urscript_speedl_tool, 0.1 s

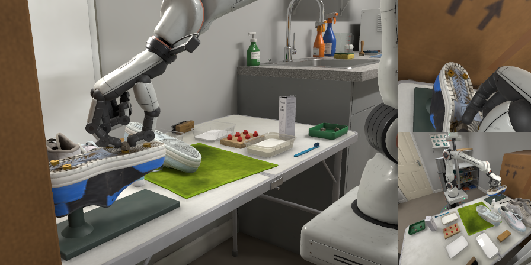R -154 214 741, -3 100 0, -97 -3 -24, 2, tips 25 50 154, 26 82 157, 9 64 89, -14 61 79, -31 59 72. Base. Camera 1072, -1 24 97, 100 3 0

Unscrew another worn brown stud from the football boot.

speedl(in_tool([0.004, 0.003, 0.001, 0.02, 0.03, -0.90]), a=5)
rq_move(255)
set_thumb([0.000, 0.000, 0.000])
set_index([0.000, 0.000, 0.000])
set_middle([0.000, 0.000, 0.000])
set_ring([0.000, 0.000, 0.000])
set_little([0.000, 0.000, 0.000])
set_base([0.000, 0.000, 0.00])
